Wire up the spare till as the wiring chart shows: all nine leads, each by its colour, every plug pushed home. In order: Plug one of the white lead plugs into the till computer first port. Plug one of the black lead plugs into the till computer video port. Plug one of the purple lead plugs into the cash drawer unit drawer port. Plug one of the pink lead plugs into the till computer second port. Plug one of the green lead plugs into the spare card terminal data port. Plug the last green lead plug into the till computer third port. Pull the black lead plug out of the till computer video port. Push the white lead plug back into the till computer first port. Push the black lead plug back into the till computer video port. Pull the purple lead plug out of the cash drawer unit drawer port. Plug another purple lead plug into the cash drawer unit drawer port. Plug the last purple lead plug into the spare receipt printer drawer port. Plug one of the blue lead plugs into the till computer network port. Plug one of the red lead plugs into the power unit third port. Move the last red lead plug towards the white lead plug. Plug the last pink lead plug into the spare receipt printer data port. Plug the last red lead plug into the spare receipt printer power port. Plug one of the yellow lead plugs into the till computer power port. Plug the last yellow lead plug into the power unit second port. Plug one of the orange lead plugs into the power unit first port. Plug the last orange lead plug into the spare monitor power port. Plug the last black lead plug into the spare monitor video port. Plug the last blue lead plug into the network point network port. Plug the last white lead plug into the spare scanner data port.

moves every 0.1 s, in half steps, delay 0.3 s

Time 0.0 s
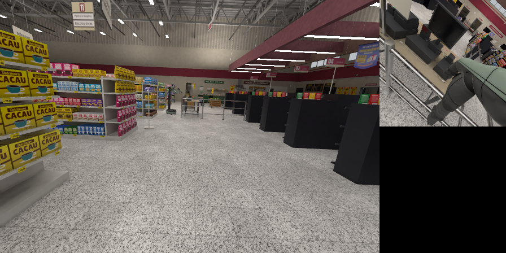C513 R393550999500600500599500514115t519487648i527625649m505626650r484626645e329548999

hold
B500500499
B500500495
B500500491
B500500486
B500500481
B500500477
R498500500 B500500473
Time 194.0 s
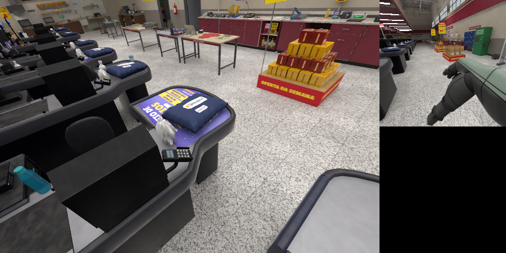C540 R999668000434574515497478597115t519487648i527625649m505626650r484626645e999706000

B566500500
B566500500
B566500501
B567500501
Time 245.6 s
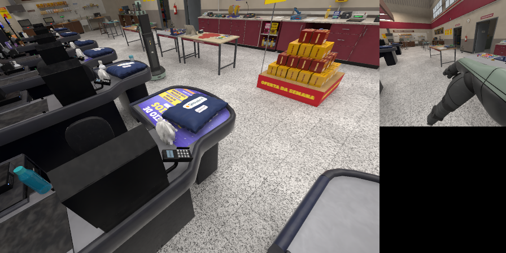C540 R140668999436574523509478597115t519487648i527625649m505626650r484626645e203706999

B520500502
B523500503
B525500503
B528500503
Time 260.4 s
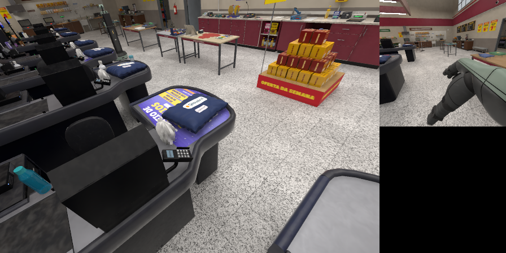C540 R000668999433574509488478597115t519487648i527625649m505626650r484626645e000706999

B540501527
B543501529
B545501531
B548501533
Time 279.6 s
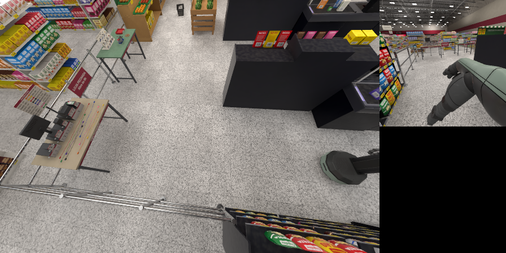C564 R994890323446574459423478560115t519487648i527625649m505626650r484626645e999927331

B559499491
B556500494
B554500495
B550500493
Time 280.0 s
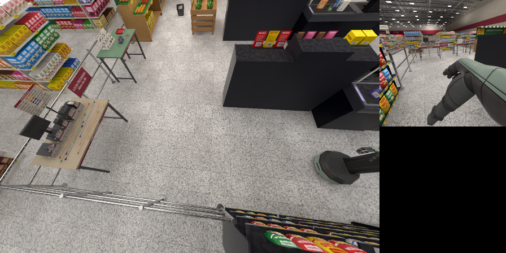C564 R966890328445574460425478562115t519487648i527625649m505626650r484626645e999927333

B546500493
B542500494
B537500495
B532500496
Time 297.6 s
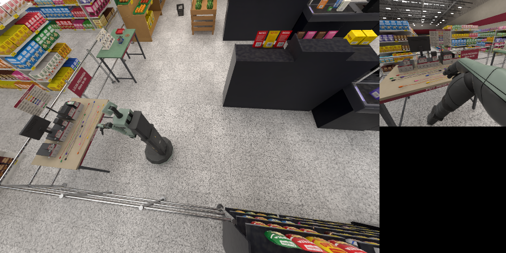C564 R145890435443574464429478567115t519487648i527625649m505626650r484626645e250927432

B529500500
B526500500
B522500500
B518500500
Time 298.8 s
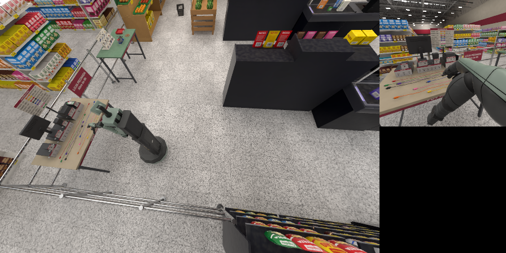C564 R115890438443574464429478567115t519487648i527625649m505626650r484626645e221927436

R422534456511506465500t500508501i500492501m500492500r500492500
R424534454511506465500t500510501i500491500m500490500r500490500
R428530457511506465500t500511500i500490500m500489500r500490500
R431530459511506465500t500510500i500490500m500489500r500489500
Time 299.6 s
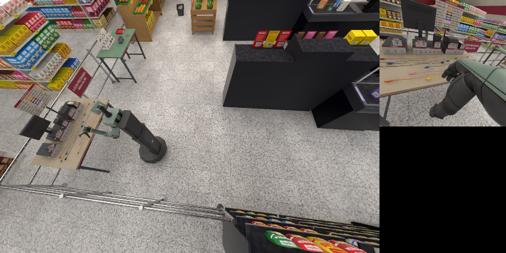C564 R094901425474594477428497570090t520502649i527610650m505611650r484611645e190915427

R448524472506504477500t500505500i500497500m500498500r500495500
R452522472505504479500t500498500i500499500m500499500r500499500
R455520477505504483500t500499500i500498500m500498500r500498500
R459520478505504483500t500501500i500498500m500499500
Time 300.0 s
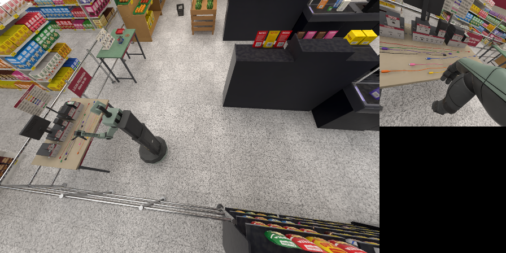C564 R081908417495599484432508572063t520515649i527597650m505597650r484597645e175903420

R467516481504502486500t501517498i500491499m500496499
R483508491501500494500t500502500i500499500m500499500
R496502499t499500500
hold
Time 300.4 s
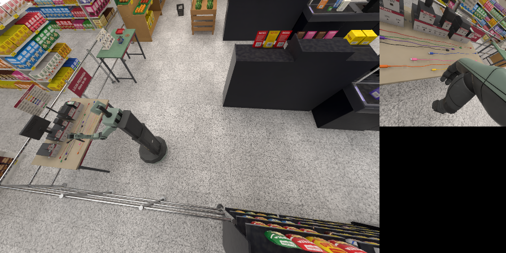C564 R072913412511599488436517575060t520515649i527594650m505594650r484594645e163890415

Rt500498500
B502500501
B508500504
B517500509
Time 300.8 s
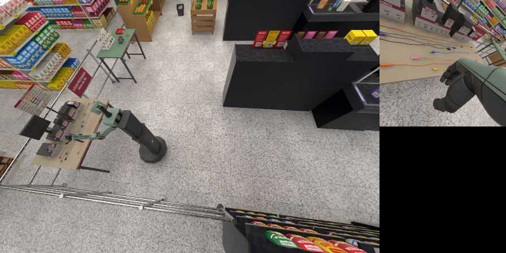C564 R070914411514598488437518575054t519520649i527593650m505594650r484594645e161886414

B526500515
B535501520
R496504497 B543501525
B549501527
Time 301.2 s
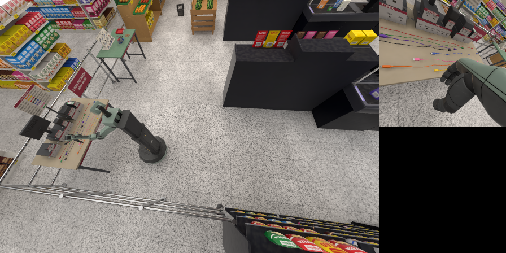C564 R067914408514598488436518574055t520519649i527593650m505594650r484594645e158886414

B554501530
B557502533
B559502534
B558502531
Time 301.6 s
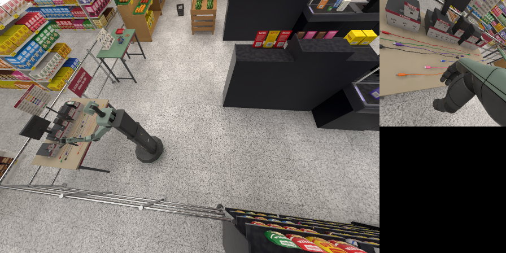C564 R050914396515598489430518570055t520519649i527593650m505594650r484594645e141887408

B555502530
B551501528
B546501524
B539501522
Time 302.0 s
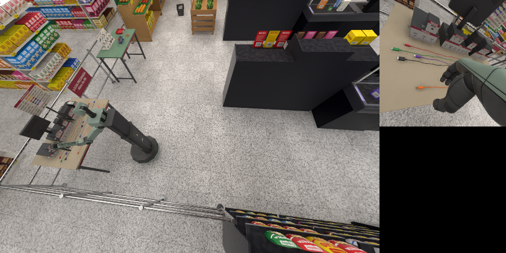C564 R029914376516598491424518562055t520519649i527593650m505594650r484594645e118886397

B531501518
R502498502 B522501512
R504496503 B512500506
B505500501
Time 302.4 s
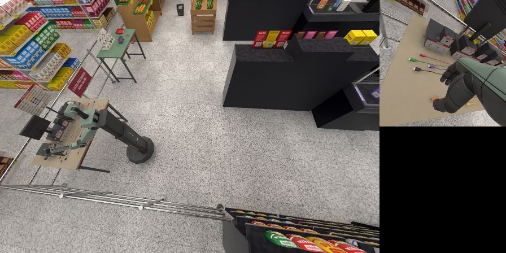C564 R013914359517598492419518556055t520519649i527593650m505594650r484594645e100886387

B505500500
B511500500
B518500500
B525500499
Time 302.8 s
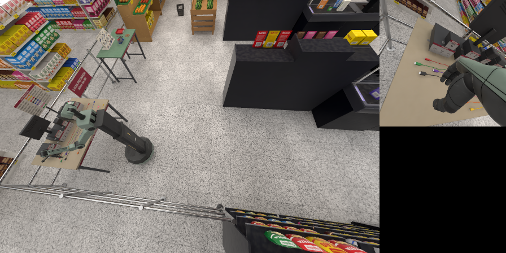C564 R008914354517598493418518554055t520519649i527593650m505594650r484594645e095886384

B531500499
B537500499
B542500498
B547500498
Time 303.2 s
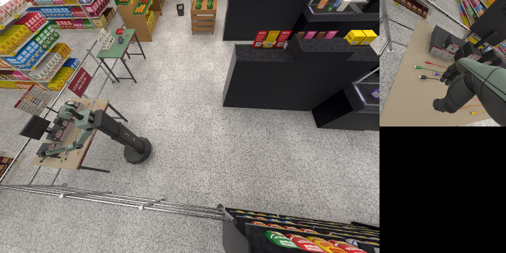C564 R001914353517598493418518554055t520519649i527593650m505594650r484594645e088887383

B551500498
B554500498
B558500498
B560500498
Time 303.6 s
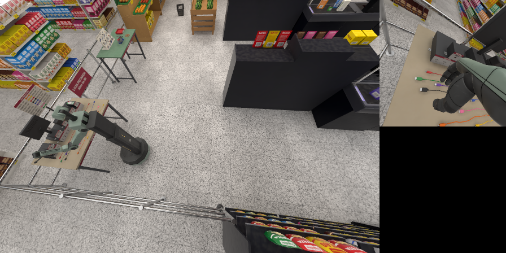C564 R000914350516598493418518554055t520519649i527593650m505594650r484594645e069886380

B562500498
B562500499
B563500499
B562500498
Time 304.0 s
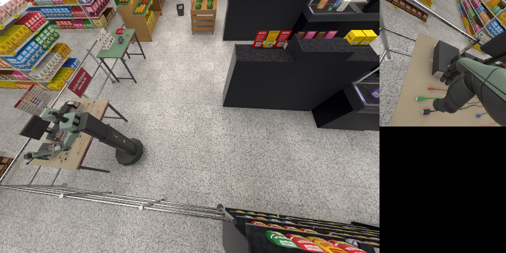C564 R000914347517598493418518554055t520519649i527593650m505594650r484594645e044886377

B561500498
B559500498
B557500498
B554500499
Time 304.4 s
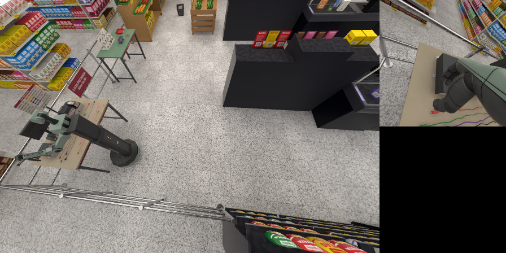C564 R000914344517598493418518555055t520519649i527593650m505594650r484594645e016886373

B550500499
B545500499
B540500499
B534500499
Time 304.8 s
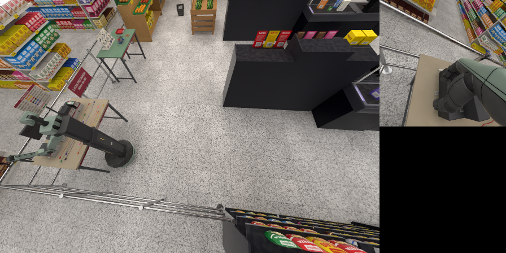C564 R000914340517598492419518555055t520519649i527593650m505594650r484594645e000886369

B529500499
B523500499
B516500499
B510500500
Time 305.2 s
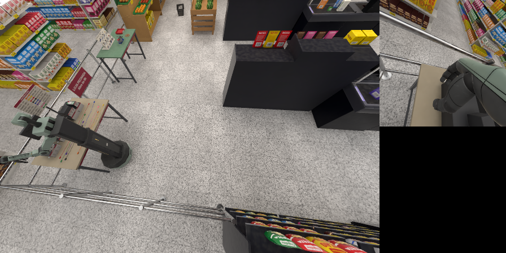C564 R000914338517598492419518555055t520519649i527593650m505594650r484594645e000886367

hold
hold
R501504504 B500500500
R493528521
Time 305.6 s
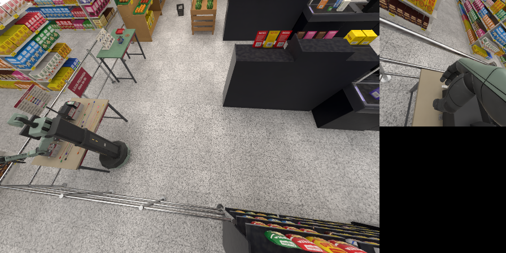C564 R000914338517598492419518556055t520519649i527593650m505594650r484594645e000886366

R484556538
R483572546
R485572544
R488572539502500502500
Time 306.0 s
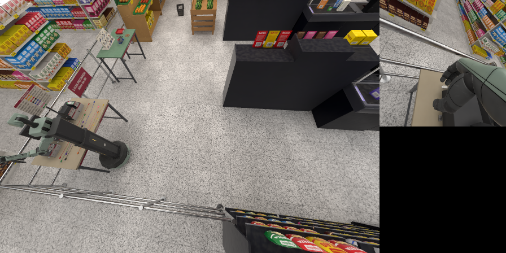C564 R000917340516598492419518556055t520519649i527593650m505594650r484594645e000888367

R489570535
R492566525
R496554516
R499530506
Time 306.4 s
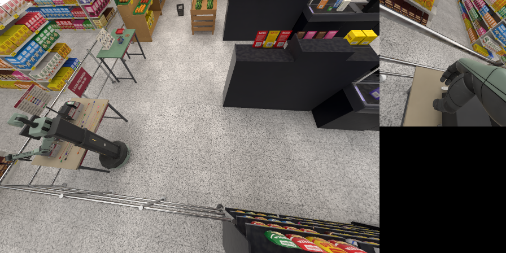C564 R000933349517598493419518556055t520519649i527593650m505594650r484594645e000893374

hold
R500498498
R500500500
R499504504
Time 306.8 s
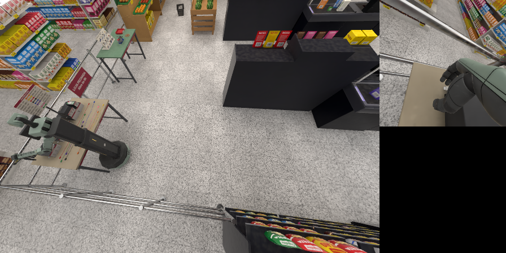C564 R000944353517598493419518556055t520519649i527593650m505594650r484594645e000896376

R500518514
R502532525
R503538523
R502538514
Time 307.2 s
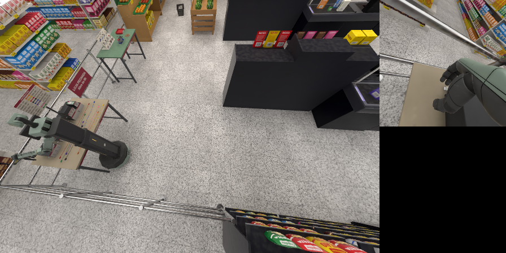C564 R000945353516598493419517556055t520519649i527593650m505594650r484594645e000896376

R499530506
R500522502
R500512500
hold
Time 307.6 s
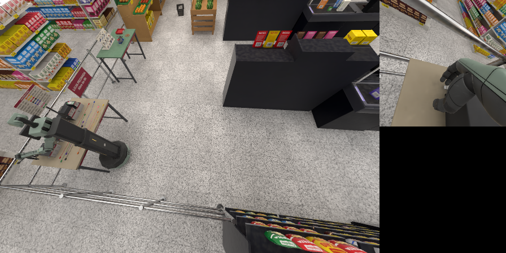C564 R000952358516598493419517556055t520519649i527593650m505594650r484594645e000899379

hold
hold
R502502500
R502504500
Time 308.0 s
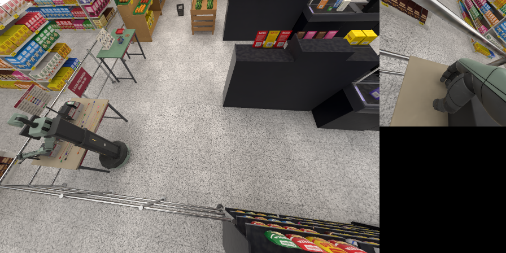C564 R000956358516598493419517556055t520519649i527593650m505594650r484594645e000899379

R500506500
R500506500
R500506500
R500506500
R500506500
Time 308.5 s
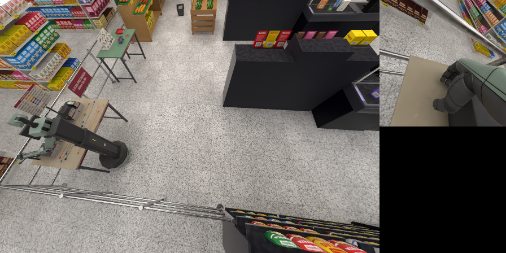C564 R000956358516598493419517556055t520519649i527593650m505594650r484594645e000899379

R500506500
R500508500
R502510500r500501500
R502510500
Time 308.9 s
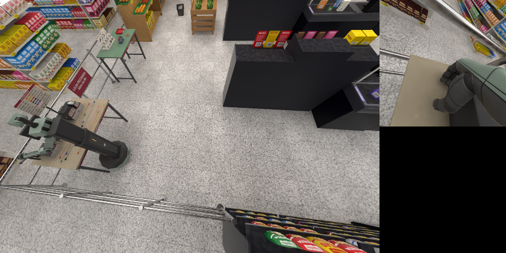C564 R000958358516598493419517556055t520519649i527593650m505593650r484593645e000899379

R500500500500500500500
Rr500502501
hold
R502502500498500498500
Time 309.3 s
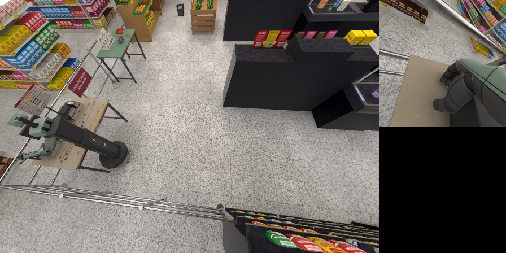C564 R000958358515599494419516556055t520519649i527593650m505592649r484593645e000899379

hold
hold
R501504496
R500504490
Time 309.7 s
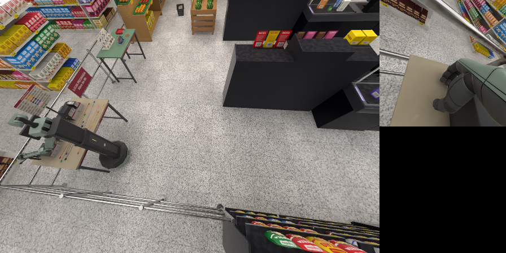C564 R000958358516599494419517556055t520519649i527593650m505593650r484594645e000899379

R499504482
R498504475
R497504469
R497504465
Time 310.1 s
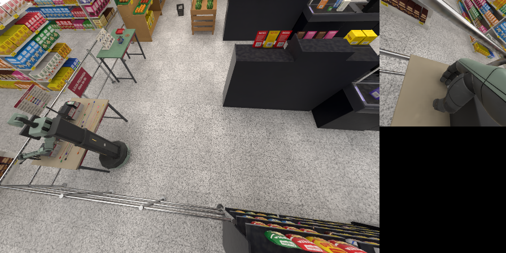C564 R000958357516599494419517556055t520519649i527593650m505593650r484594645e000899379

R498498463r500499500
R498498463
R496500463
R495500465
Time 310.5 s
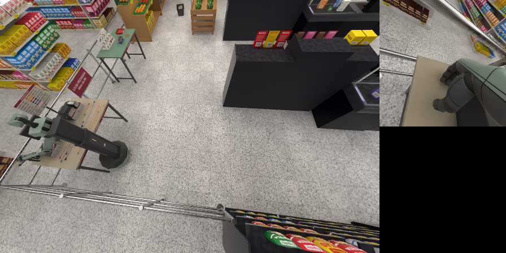C564 R000958351516598494419517556055t520519649i527593650m505593650r484595646e000896375

R496500471
R498498473
R499498482
R498498490
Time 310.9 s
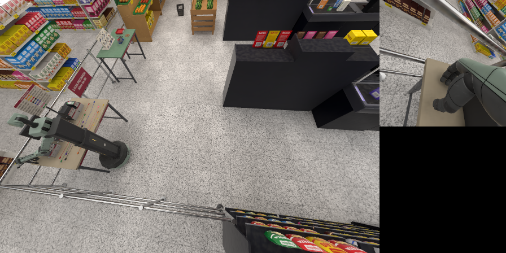C564 R000958343516598494419517556055t520519649i527593650m505593650r484594646e000891370

R498490498
R499480506
R499476518502498500500
R500476528508494499500
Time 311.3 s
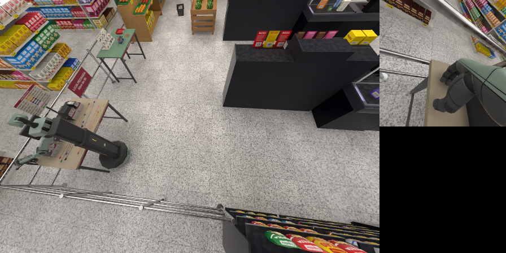C564 R000958338516598493419517556055t520519649i527593650m505593650r484594646e000887368

R497482530516488498500
R496490528523484497500
R498496526527482498500
R500498526528480500500
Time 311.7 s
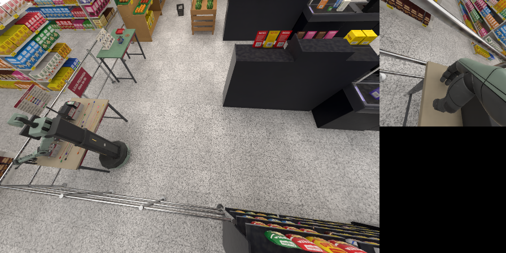C564 R000953342516599496418516555055t520519649i527593650m505593650r484594646e000890369

R500500526526480502500
R500502528526480502500
R502504529528480504500
R502504529528480504500
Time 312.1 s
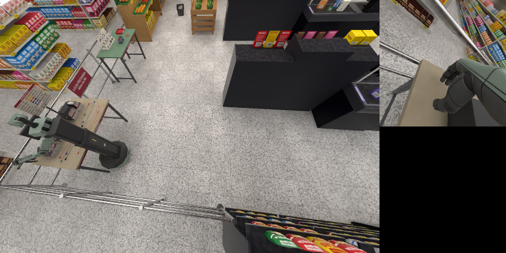C564 R000952349516597518411507545055t520519649i527593650m505593650r484594646e000890368

R502506527526480504500
R500506526523482506500
R502506516516488504500
hold
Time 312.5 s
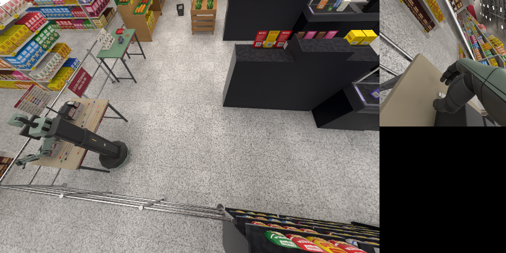C564 R000952357509592539405496531055t520519649i527593650m505593650r484594646e000895369

hold
hold
R491494503488512498500
R485490504476522496500
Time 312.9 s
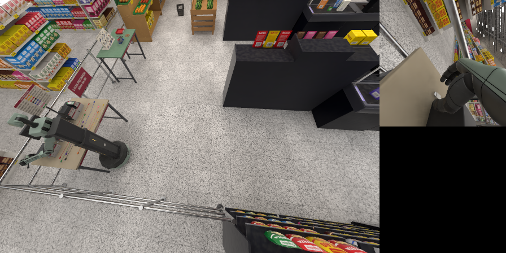C564 R000953361502586550403491521055t520519649i527593650m505593650r484594646e000899370

R485488506474524496500
R487490506474524496500
R488490510472524498500
R492492513474524500500
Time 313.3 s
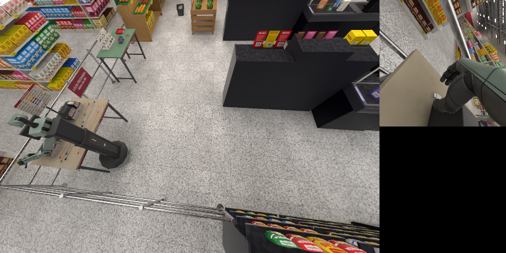C564 R000952360508590542405494530055t520519649i527593650m505593650r484594646e000895370

R497494518474524500500
R501498518473524502500
R505504519473524502500
R505506517473522504500
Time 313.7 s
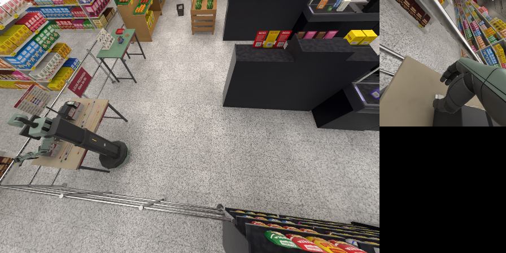C564 R000950362515597521412504547055t520519649i527593650m505593650r484594646e000891374

R508510515475522504500
R508512515477524505500
R508516511481518505500
R509520509487512504500
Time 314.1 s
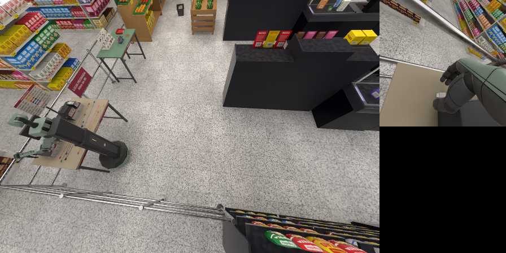C564 R000951364515599497421514560055t520519649i527593650m505593650r484594646e000894380

R507524507494506501500
R504520503
R502512500
hold
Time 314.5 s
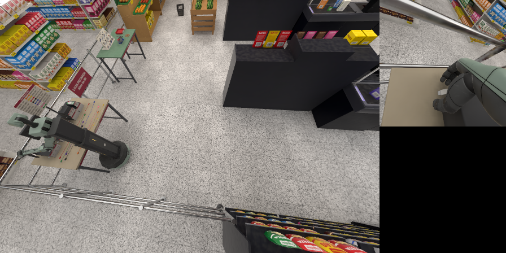C564 R000954367510598481430520569055t520519649i527593650m505593650r484594646e000900384

hold
R501500494
R502502486
R501502480
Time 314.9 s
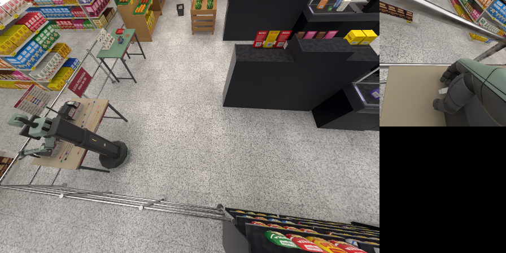C564 R000957367510598480431521569055t520519649i527593650m505593650r484594646e000900385

R497500477
R496500473
R496500471
R497498469
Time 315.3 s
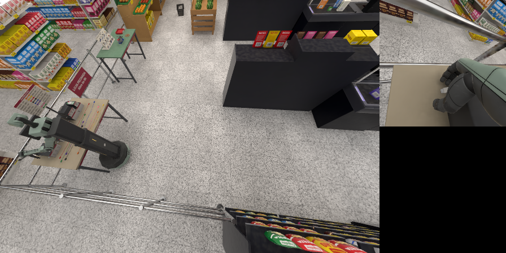C564 R000958364510598480431521569055t520519649i527593650m505593650r484594646e000900384

R497500467
R495500465
R495500465
R495500467
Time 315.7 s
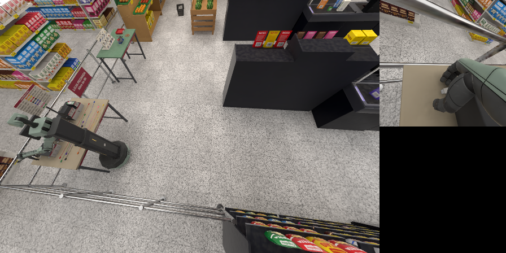C564 R000957357510598480431521569055t520519649i527593650m505593650r484594646e000897380

R496500471
R498500473
R497500477
R498498488
